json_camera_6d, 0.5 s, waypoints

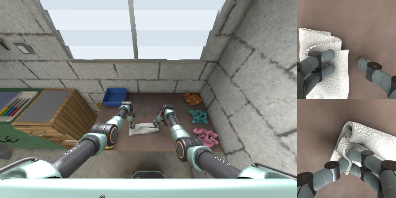R 72 221 881, -28 64 72, -82 24 -52, 0, tips 0 -5 141, 12 9 145, -12 9 145. L -144 229 888, 6 76 64, -25 -61 75, 34, tips 0 26 145, 12 -25 147, -12 -25 146. Base. Head 0 50. Camera 857, 0 -64 -77
{"right": {"position": [0.072, 0.221, 0.881], "rotation": [0.504, 0.732, -0.458, -0.818, 0.235, -0.525], "gripper": 0.000, "thumb": [0.000, -0.005, 0.141], "index": [0.012, 0.009, 0.145], "middle": [-0.012, 0.009, 0.145]}, "left": {"position": [-0.144, 0.229, 0.888], "rotation": [-0.967, 0.207, -0.151, -0.249, -0.611, 0.752], "gripper": 0.034, "thumb": [0.000, 0.026, 0.145], "index": [0.012, -0.025, 0.147], "middle": [-0.012, -0.025, 0.146]}, "base": [0.000, 0.000, 0.000], "head": [0.001, 0.874]}

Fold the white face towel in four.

{"right": {"position": [0.072, 0.221, 0.881], "rotation": [0.504, 0.733, -0.457, -0.818, 0.235, -0.525], "gripper": 0.000, "thumb": [0.000, 0.016, 0.128], "index": [0.012, -0.011, 0.135], "middle": [-0.012, -0.011, 0.134]}, "left": {"position": [-0.144, 0.231, 0.887], "rotation": [-0.967, 0.207, -0.151, -0.248, -0.611, 0.752], "gripper": 0.034, "thumb": [0.000, 0.026, 0.146], "index": [0.012, -0.025, 0.147], "middle": [-0.012, -0.025, 0.147]}, "base": [0.000, 0.000, 0.000], "head": [0.001, 0.872]}
